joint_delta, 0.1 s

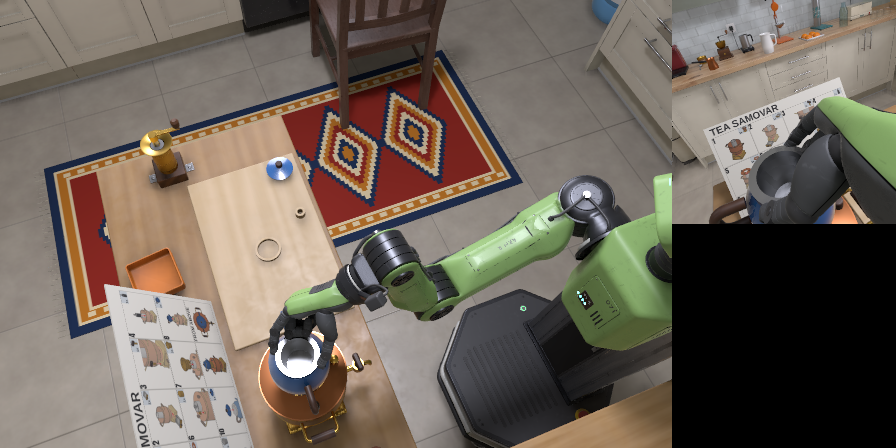R joints 72 -5 93 -109 57, 678 -81 359, 43 57 -70, 80 -60 0, 41, tips 15 10 124, 15 88 126, 6 45 62, -10 43 56. Torso joints 536. Camera 688 143 1249, -15 -42 -89, -94 35 -1

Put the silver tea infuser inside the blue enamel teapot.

R500500500500500486t500501500i500500501m500500500r500500500
